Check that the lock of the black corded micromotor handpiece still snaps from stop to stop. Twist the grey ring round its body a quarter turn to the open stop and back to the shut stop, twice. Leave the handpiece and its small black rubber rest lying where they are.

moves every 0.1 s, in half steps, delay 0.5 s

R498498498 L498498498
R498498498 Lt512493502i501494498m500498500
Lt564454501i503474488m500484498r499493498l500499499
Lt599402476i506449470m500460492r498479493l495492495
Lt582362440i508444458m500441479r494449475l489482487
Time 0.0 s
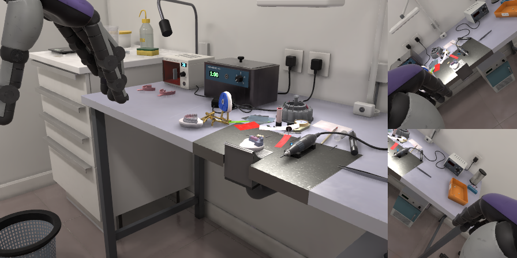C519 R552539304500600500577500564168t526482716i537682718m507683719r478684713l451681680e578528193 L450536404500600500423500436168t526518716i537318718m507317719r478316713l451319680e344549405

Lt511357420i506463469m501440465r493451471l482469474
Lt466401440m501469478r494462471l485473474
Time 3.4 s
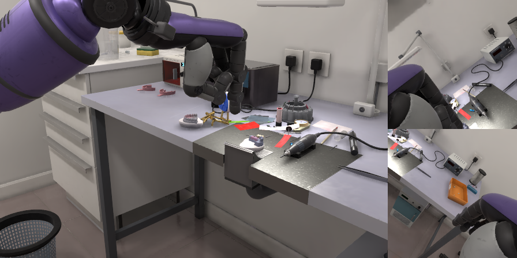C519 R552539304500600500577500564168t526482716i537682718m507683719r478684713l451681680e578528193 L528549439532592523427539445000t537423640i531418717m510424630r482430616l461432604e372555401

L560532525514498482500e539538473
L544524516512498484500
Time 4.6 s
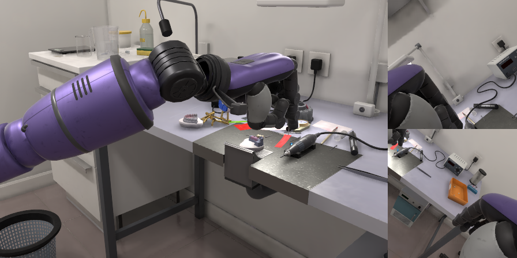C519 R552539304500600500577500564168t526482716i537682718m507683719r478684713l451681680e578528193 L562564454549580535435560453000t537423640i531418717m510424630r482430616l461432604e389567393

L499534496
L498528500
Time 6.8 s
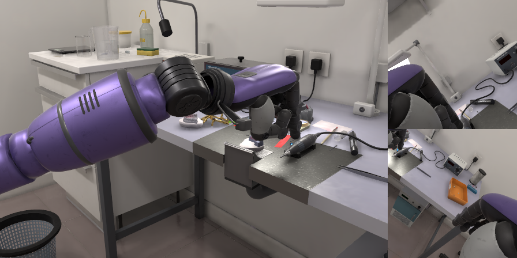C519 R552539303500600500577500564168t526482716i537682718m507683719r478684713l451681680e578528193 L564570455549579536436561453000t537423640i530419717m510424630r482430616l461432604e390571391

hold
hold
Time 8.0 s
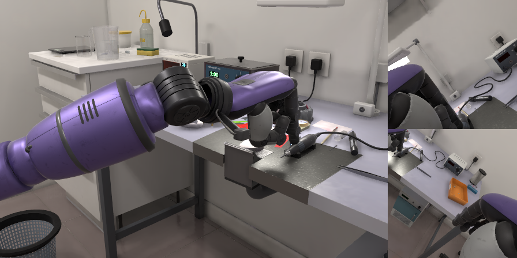C519 R552538303500600500577500564168t526482716i537682718m507683719r478684713l451681680e578528193 L563573455550578536437562453000t537423640i530417718m510424630r482430616l461432604e389574390

L511520494i500503499
L508514497
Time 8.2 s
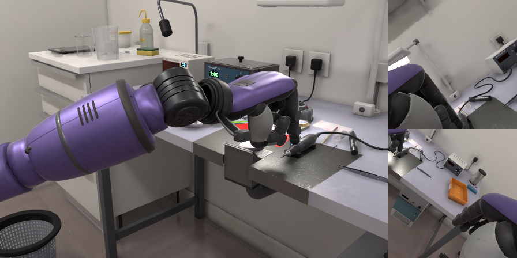C519 R552539303500600500577500564168t526482716i537682718m507683719r478684713l451681680e578528193 L563574455550578537437562453000t537423640i530416718m510424630r482430616l461432604e389574390

L506504497i500504499
L505490495i501504499e526486495
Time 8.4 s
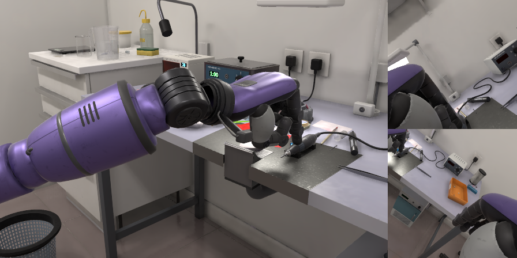C519 R552539303500600500577500564168t526482716i537682718m507683719r478684713l451681680e578528193 L565574453550578536437562453000t537423640i530413719m510424630r482430616l461432604e391574389

L505476493e524480497
L491460505
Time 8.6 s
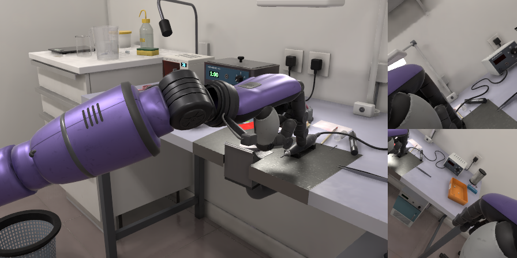C519 R552539303500600500577500564168t526482716i537682718m507683719r478684713l451681680e578528193 L566574452550579536437562453000t537423640i530413719m510424630r482430616l461432604e391575389

L476454517i499498501
L478468517
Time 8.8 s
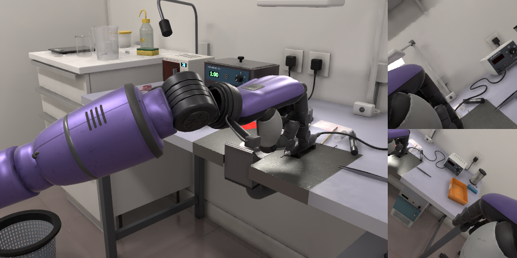C519 R552539304500600500577500564168t526482716i537682718m507683719r478684713l451681680e578528193 L567575451550579536437561453000t537423640i530414719m510424630r482430616l461432604e393575388

hold
hold
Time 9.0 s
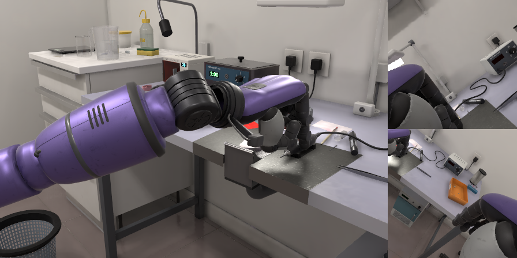C519 R552539304500600500577500564168t526482716i537682718m507683719r478684713l451681680e578528193 L568574451549579536436561453000t537423640i530418717m510424630r482430616l461432604e394574388

hold
L498526498
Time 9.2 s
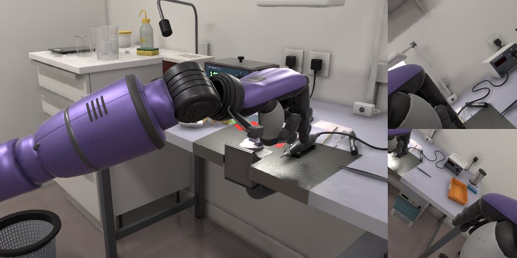C519 R552539303500600500577500564168t526482716i537682718m507683719r478684713l451681680e578528193 L567570452549579537437561453000t537423640i531418717m510424630r482430616l461432604e394572389

L498552496
L498552498
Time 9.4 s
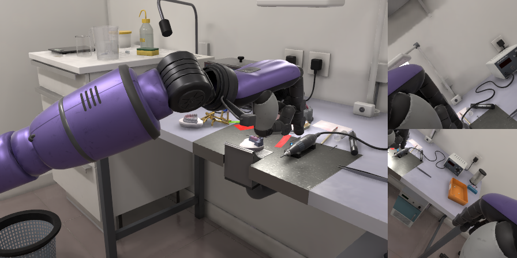C519 R552539304500600500577500564168t526482716i537682718m507683719r478684713l451681680e578528193 L565567454549579536436561453000t537423640i530418717m510424630r482430616l461432604e392570391

L496528502
L493526507
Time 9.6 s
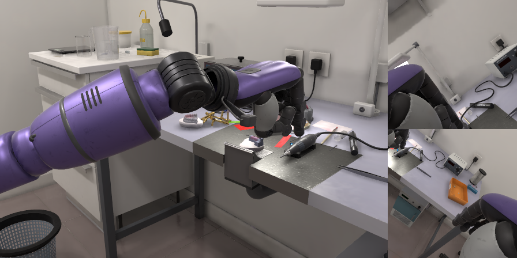C519 R552539304500600500577500564168t526482716i537682718m507683719r478684713l451681680e578528193 L565568454549579536436561453000t537423640i530418717m510424630r482430616l461432604e392570391

L491526511
L488526516
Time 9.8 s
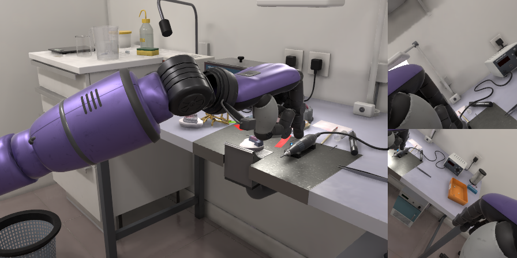C519 R552538303500600500577500564168t526482716i537682718m507683719r478684713l451681680e578528193 L565571453549580536436561453000t537423640i530418717m510424630r482430616l461432604e392571390

L486524518
L484524520
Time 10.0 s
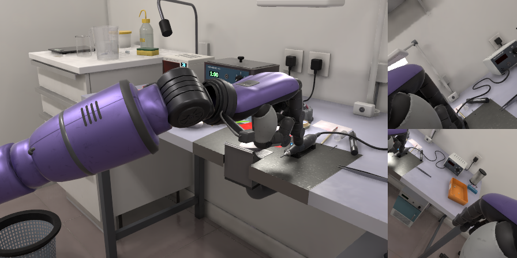C519 R552539303500600500577500564168t526482716i537682718m507683719r478684713l451681680e578528193 L565574453550578536437562453000t537423640i530417718m510424630r482430616l461432604e391574389

L486524520
L488520516i500501500
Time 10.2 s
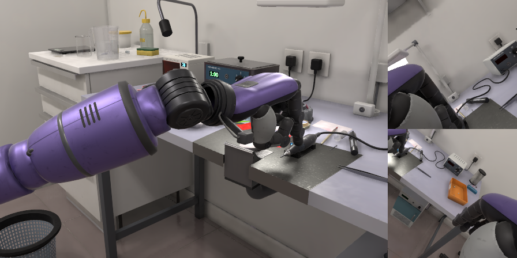C519 R552539303500600500577500564168t526482716i537682718m507683719r478684713l451681680e578528193 L565574453551578536437562453000t537423640i530416718m510424630r482430616l461432604e390575389

L491510511i500501500e510490501
L493496509
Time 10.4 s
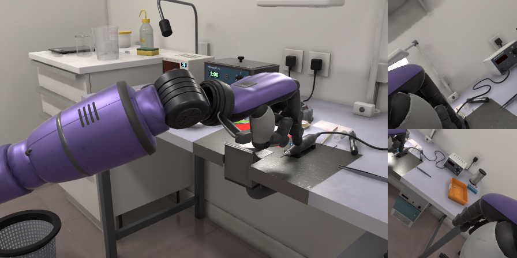C519 R552539303500600500577500564168t526482716i537682718m507683719r478684713l451681680e578528193 L564574454551578536437562453000t537423640i530415718m510424630r482430616l461432604e389575390

L493480505i501503499
L505468491
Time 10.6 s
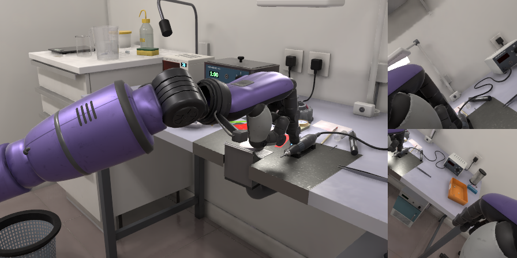C519 R552539303500600500577500564168t526482716i537682718m507683719r478684713l451681680e578528193 L562574455550578536437562453000t537423640i530415718m510424630r482430616l461432604e389574390

L517466478i500498501
L518482480i499497501
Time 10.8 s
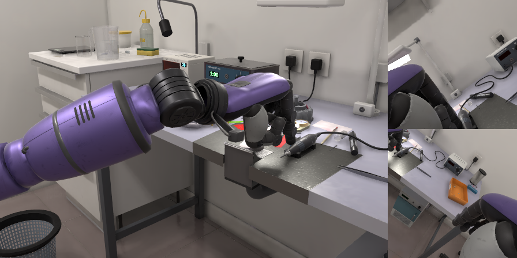C519 R552539304500600500577500564168t526482716i537682718m507683719r478684713l451681680e578528193 L561575457550579536437562453000t537423640i530414719m510424630r482430616l461432604e387574390

L505494493
hold
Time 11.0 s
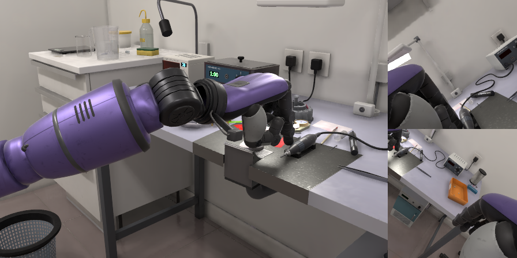C519 R552539304500600500577500564168t526482716i537682718m507683719r478684713l451681680e578528193 L560575458550579536437561453000t537423640i530418717m510424630r482430616l461432604e386573391

hold
L500518498
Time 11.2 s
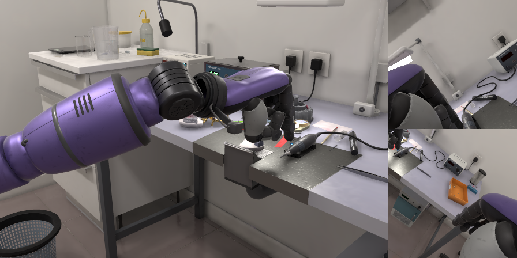C519 R552538304500600500577500564168t526482716i537682718m507683719r478684713l451681680e578528193 L561571457550579536437561453000t537423640i531419717m510424630r482430616l461432604e387572392

L500538500
L502538500
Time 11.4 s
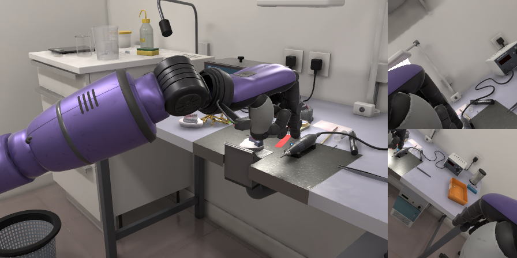C519 R552539304500600500577500564168t526482716i537682718m507683719r478684713l451681680e578528193 L563570455549579536436561453000t537423640i530416718m510424630r482430616l461432604e390571391

L501524496
L505526493
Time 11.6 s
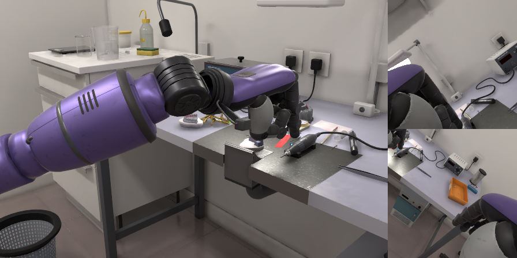C519 R552539304500600500577500564168t526482716i537682718m507683719r478684713l451681680e578528193 L563570455549579536436561453000t537423640i530416718m510424630r482430616l461432604e390571391

L511526493
L515524488i500503499
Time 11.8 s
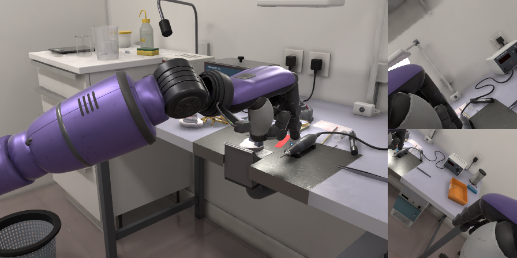C519 R552539303500600500577500564168t526482716i537682718m507683719r478684713l451681680e578528193 L563572455549579536436561453000t537423640i530416718m510424630r482430616l461432604e390571391

L516524486
L517524488
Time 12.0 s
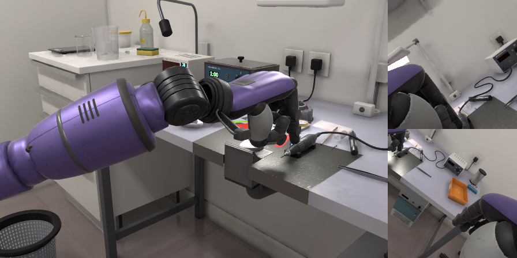C519 R552539303500600500577500564168t526482716i537682718m507683719r478684713l451681680e578528193 L563574455550579536437562453000t537423640i530415718m510424630r482430616l461432604e389573390

L513522492i501504499
L508514497i501505499e525496493
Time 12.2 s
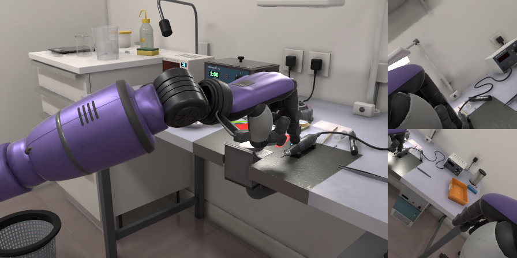C519 R552538303500600500577500564168t526482716i537682718m507683719r478684713l451681680e578528193 L563574455550578537437562453000t537423640i530414719m510424630r482430616l461432604e389574390

L504504498
L505490493
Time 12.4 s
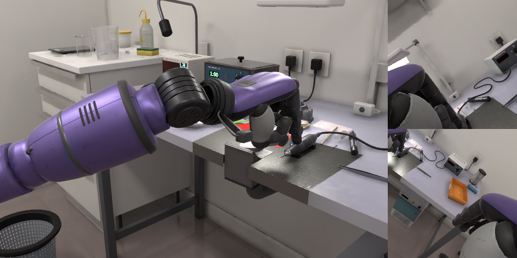C519 R552539303500600500577500564168t526482716i537682718m507683719r478684713l451681680e578528193 L564574454550578536437562453000t537423640i530414719m510424630r482430616l461432604e390574389

L505476491
L491460505
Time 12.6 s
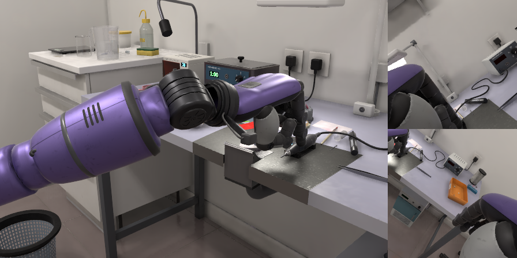C519 R552539303500600500577500564168t526482716i537682718m507683719r478684713l451681680e578528193 L566574452550579536437562453000t537423640i530414719m510424630r482430616l461432604e392574389

L474454519i499497501
L478468517
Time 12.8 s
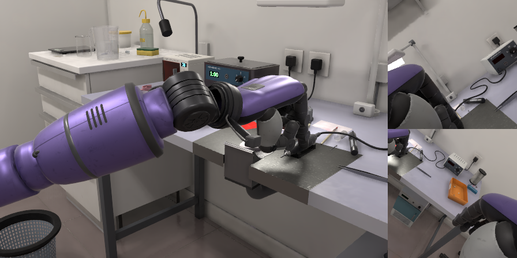C519 R552539304500600500577500564168t526482716i537682718m507683719r478684713l451681680e578528193 L568575452550579536437562453000t537423640i530416718m510424630r482430616l461432604e393574388

Li499497501
L500502498
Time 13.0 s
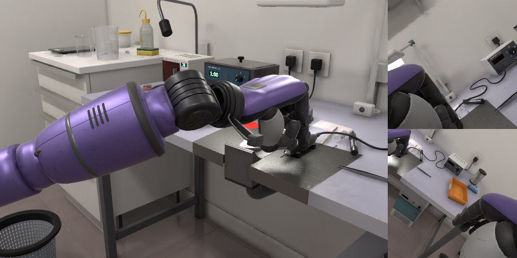C519 R552539304500600500577500564168t526482716i537682718m507683719r478684713l451681680e578528193 L568574451549579536436561453000t537423640i531420717m510424630r482430616l461432604e393574388

hold
L496494499
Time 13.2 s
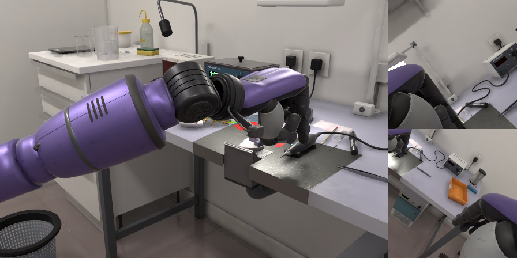C519 R552539303500600500577500564168t526482716i537682718m507683719r478684713l451681680e578528193 L567570452549579537437561453000t537423640i531420717m510424630r482430616l461432604e394572389

L489482491
L478472483
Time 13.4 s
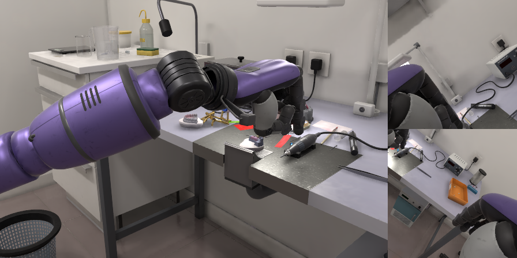C519 R552538304500600500577500564168t526482716i537682718m507683719r478684713l451681680e578528193 L565567454549579536436561453000t537423640i530418717m510424630r482430616l461432604e392570391

L464460474
L457454465e483488510
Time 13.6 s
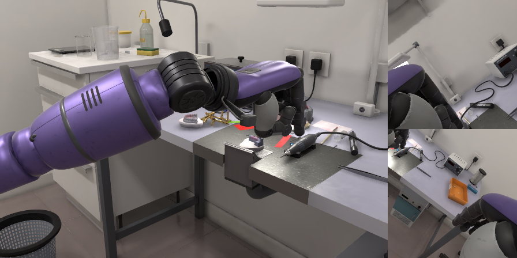C519 R552539304500600500577500564168t526482716i537682718m507683719r478684713l451681680e578528193 L565568454549579536436561453000t537423640i530417718m510424630r482430616l461432604e392570391

L449452462e477486513
L444452459e477488513
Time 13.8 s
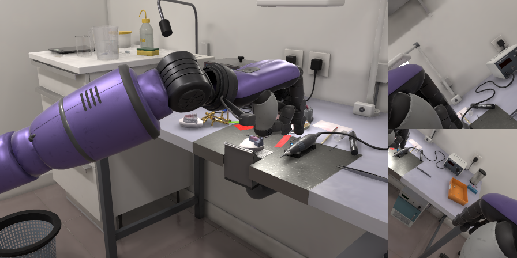C519 R552539304500600500577500564168t526482716i537682718m507683719r478684713l451681680e578528193 L565567454549579536436561453000t537423640i530417718m510424630r482430616l461432604e392570391

L444458459e477488513
L446464461
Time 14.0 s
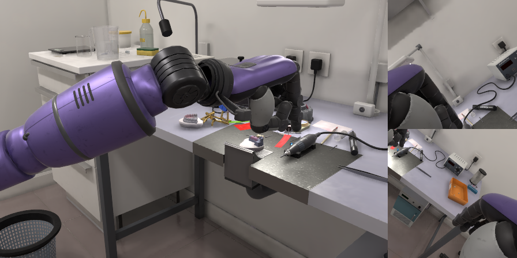C519 R552539304500600500577500564168t526482716i537682718m507683719r478684713l451681680e578528193 L561562451550578537437562453000t537423640i530417718m510424630r482430616l461432604e388570392

L458472469
L469482478
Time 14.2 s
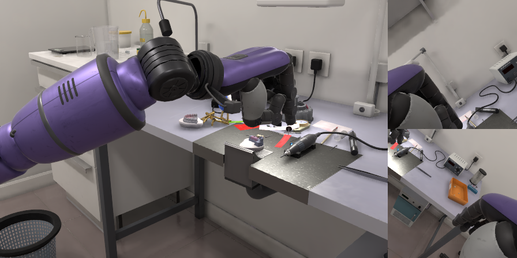C519 R552539304500600500577500564168t526482716i537682718m507683719r478684713l451681680e578528193 L557558447550578537438563453000t537423640i530417718m510424630r482430616l461432604e386570393

L486494488
hold
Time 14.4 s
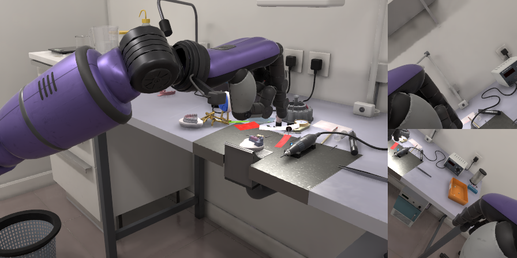C519 R552539304500600500577500564168t526482716i537682718m507683719r478684713l451681680e578528193 L550553443551578537438563453000t537423640i530417718m510424630r482430616l461432604e381569395

hold
hold
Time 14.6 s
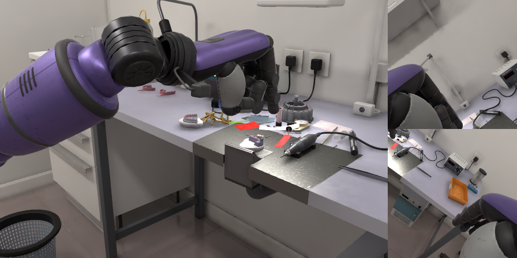C519 R552539304500600500577500564168t526482716i537682718m507683719r478684713l451681680e578528193 L544549439551577538438563453000t537423640i530417718m510424630r482430616l461432604e377569396

hold
hold
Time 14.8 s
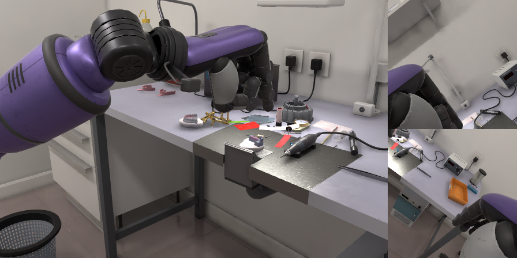C519 R552539304500600500577500564168t526482716i537682718m507683719r478684713l451681680e578528193 L542547437550578537438563453000t537423640i530417718m510424630r482430616l461432604e374569397

hold
L498498498
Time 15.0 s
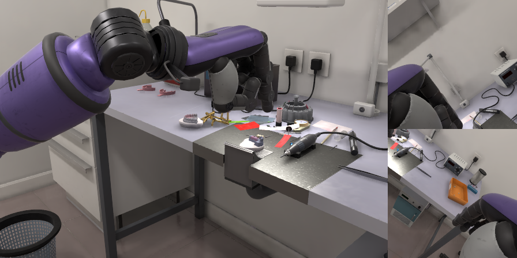C519 R552539304500600500577500564168t526482716i537682718m507683719r478684713l451681680e578528193 L542548437550579536437561453000t537423640i530417718m510424630r482430616l461432604e375568397

hold
hold
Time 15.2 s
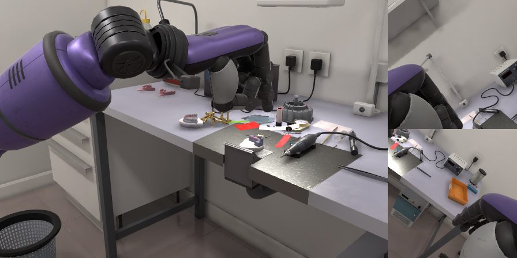C519 R552539304500600500577500564168t526482716i537682718m507683719r478684713l451681680e578528193 L542548437549579536437561453000t537423640i530417718m510424630r482430616l461432604e375568397

hold
hold
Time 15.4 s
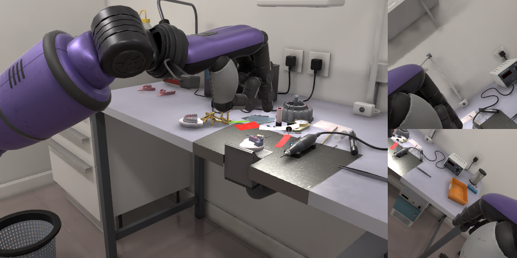C519 R552539304500600500577500564168t526482716i537682718m507683719r478684713l451681680e578528193 L542548437549579536436561453000t537423640i530417718m510424630r482430616l461432604e375568397

hold
hold
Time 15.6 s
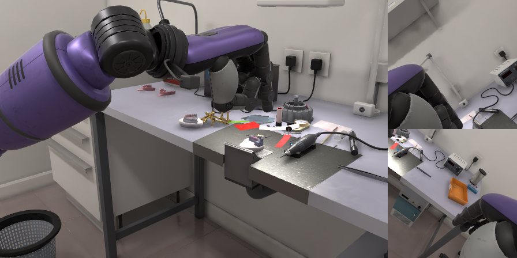C519 R552539304500600500577500564168t526482716i537682718m507683719r478684713l451681680e578528193 L542548437549579536436561453000t537423640i530417718m510424630r482430616l461432604e375568397

hold
hold
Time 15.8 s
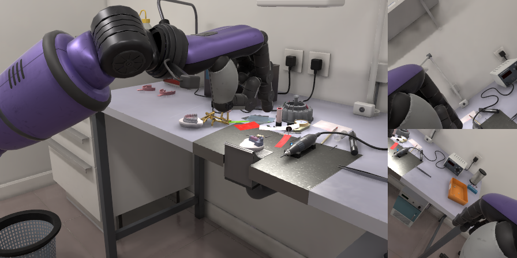C519 R552539304500600500577500564168t526482716i537682718m507683719r478684713l451681680e578528193 L542548437549579536436561453000t537423640i530417718m510424630r482430616l461432604e375568397

hold
hold
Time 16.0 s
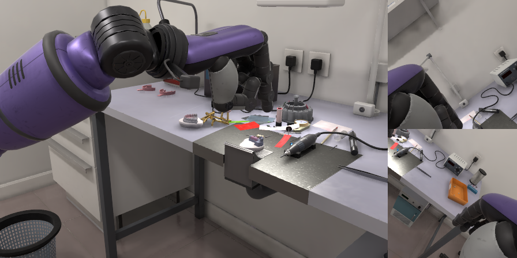C519 R552539304500600500577500564168t526482716i537682718m507683719r478684713l451681680e578528193 L542548437549579536436561453000t537423640i530417718m510424630r482430616l461432604e375568397

hold
hold
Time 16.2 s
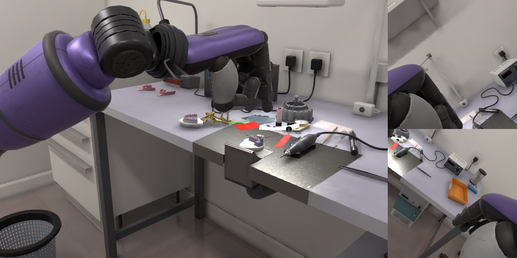C519 R552539304500600500577500564168t526482716i537682718m507683719r478684713l451681680e578528193 L542548437549579536436561453000t537423640i530417718m510424630r482430616l461432604e375568397

done
